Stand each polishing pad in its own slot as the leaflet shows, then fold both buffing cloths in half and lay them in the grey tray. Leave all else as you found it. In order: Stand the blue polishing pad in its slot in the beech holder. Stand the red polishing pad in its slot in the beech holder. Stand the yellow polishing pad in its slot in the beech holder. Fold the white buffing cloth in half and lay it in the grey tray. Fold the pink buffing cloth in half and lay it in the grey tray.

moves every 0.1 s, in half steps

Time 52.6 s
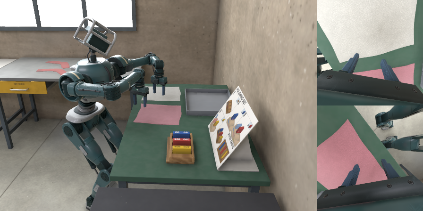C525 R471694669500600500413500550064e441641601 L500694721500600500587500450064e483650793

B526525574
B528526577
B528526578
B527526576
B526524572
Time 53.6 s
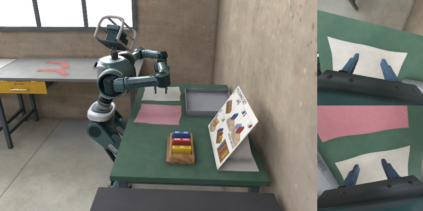C525 R503694721500600500400500505064e507641646 L506694780500600500600500495064e458650836

L499498498500500500500
hold
hold
hold
hold
E494500
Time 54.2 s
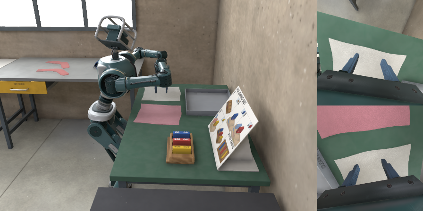C525 R503694721500600500400500504064e508641647 L506694780500600500600500496064e457650836

E475501
E446503
E412505
E381506
E359507
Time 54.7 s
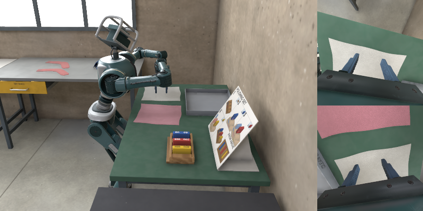C525 R503694722500600500400500504064e508641647 L506694780500600500600500496064e457650836

E348508
E349508
E362507
E385506
E417504
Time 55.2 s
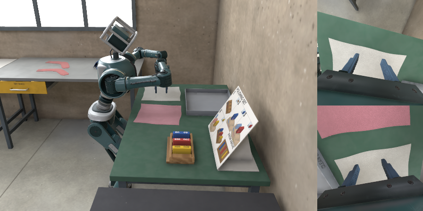C525 R503694722500600500400500504064e508641647 L506694780500600500600500496064e457650836

hold
hold
hold
hold
hold
hold
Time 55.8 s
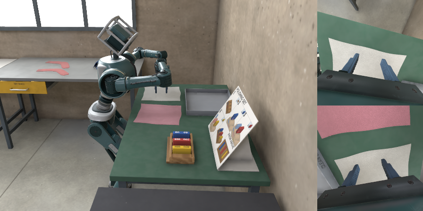C525 R503694722500600500400500504064e508641647 L506694780500600500600500496064e457650836

hold
R498512500 L500512498
R498524500 L497524496
R498534498 L497534494
R498538498 L497538492
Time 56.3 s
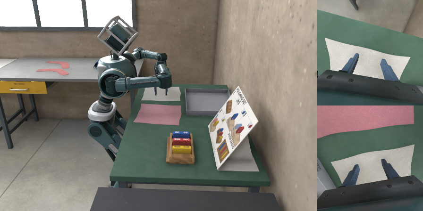C525 R503698722500600500400500504064e508643647 L505698780500600500600500496064e457651836

R500538498 L497538494
R500532500 L498534498
R500526500 L500526500
R500520500 L500520500
R500514500 L500514500
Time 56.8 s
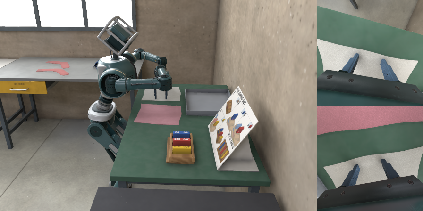C525 R503706721500600500400500504064e508647647 L505706779500600500600500496064e457652836

R500510500 L500512500
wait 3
L500508500
R500506500500502500495 L500506500498500502494
L500504500
R504506501500500498493 L500504500500500502490
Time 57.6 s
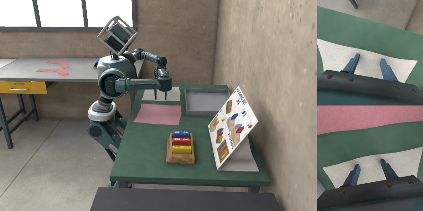C525 R502706721499600500400499505060e508648647 L505706779501600500600499496058e457652836

hold
R504506499500500498494 L498504500500502500493
hold
R504506499500502498493 L498504500500500502494
hold
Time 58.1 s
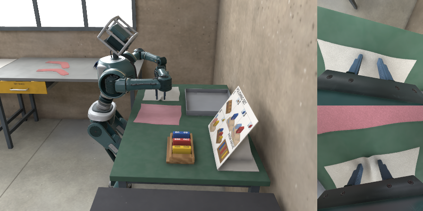C525 R502706721499600500400499505043e508648647 L505706779501600500600499495042e457652836

R504506499500500498493 L500506502500500502493
L500504502
R504506499500500498494 L500504500498500502494
hold
R506506499500500498493 L498506500500500500493
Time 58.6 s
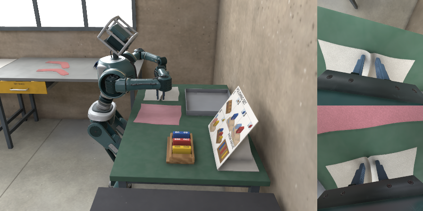C525 R502706722499600500400499504031e508648647 L505706779500600500600500495030e457652836

hold
R504506499500500498493 L498504500500500502494
hold
R504506497500502498493 L500504502500500502493
hold
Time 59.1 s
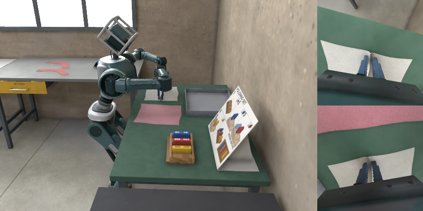C525 R502706722500600501400500505012e508648647 L505706779501600500600499495012e457652836

R504508499498500498494 L500506500500500500494
R504506499498500500494 L500504500500500500494
hold
hold
R504506499500500498500
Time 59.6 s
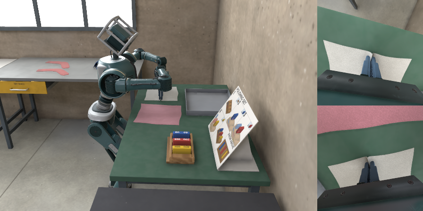C525 R502706722499600500400499505004e508648647 L505706779501600500600499495003e457652836

hold
hold
R504494497 L500492500
R504476499 L500474500
R502448500500500500495 L502446502
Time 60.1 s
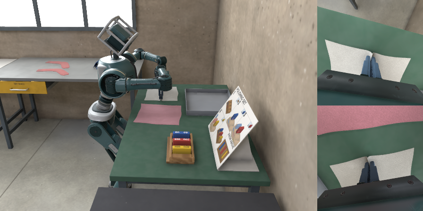C525 R503705721500600500400500505003e508647647 L505704779500600500600500495003e457652836

R498424500 L502424502
R498412500 L502412500
R500406500 L502406500
R500406500 L502406500
R498406500 L500406500
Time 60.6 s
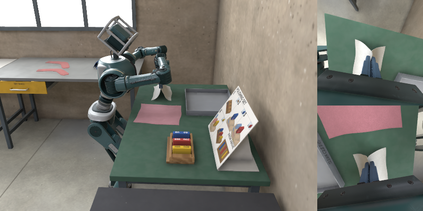C525 R503684721500600500400500505003e507635647 L506683779501600500600499495003e461649835

R498412500e487444506 L500412500
R498418500e482434503 L500418500e522468488
R500438500e482446503 L502438500e513460494
R500458500 L502456502e501462496
R500478500 L500478502e498478498
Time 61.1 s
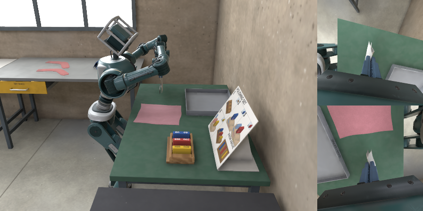C525 R502663721500600500400500505003e503622648 L505662779501600500600499495003e466641833

hold
L500500500
hold
hold
hold
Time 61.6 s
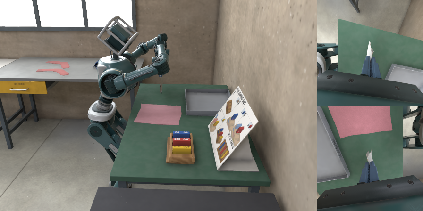C525 R502662721500600500400500504003e503622648 L506661779500600500600500495003e465640833

hold
hold
hold
hold
hold
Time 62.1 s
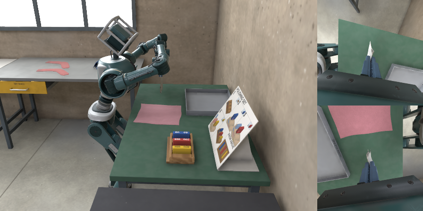C525 R502662721500600500400500504003e503622648 L506661779500600500600500495003e465640833

hold
hold
hold
hold
hold
